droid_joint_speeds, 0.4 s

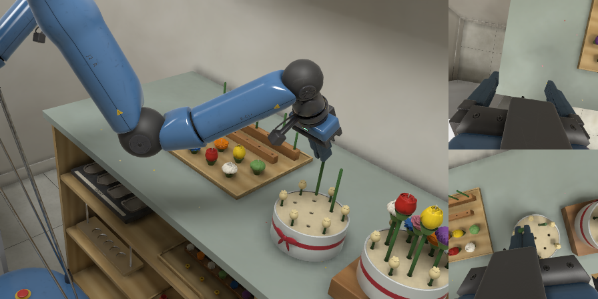R joints 44 22 100 19 -97 -33, 520 -546 205, 50 -5 -87, -9 -100 0, 5. L joints 4 -12 141 0 -105 -6, 400 238 194, 41 3 -91, -2 -100 -4, 94. Torso joints 705. Base. Camera -297 -1005 739, 63 58 -52, 71 -70 8

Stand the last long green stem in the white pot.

[0.00, -0.02, -0.02, 0.00, 0.04, -0.01, 1.00, 0.00, 0.00, 0.00, 0.00, 0.00, 0.00, 0.00, 0.000, 0.000, 0.000, 0.000]
